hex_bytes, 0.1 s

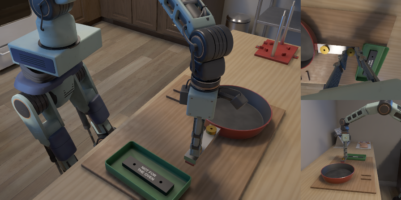R 124 542 541, 0 100 0, -25 0 -97, 28. Camera 642, 1 60 80, 100 -1 0

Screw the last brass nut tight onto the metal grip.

7FD7FC8017FE7FDA31DB4
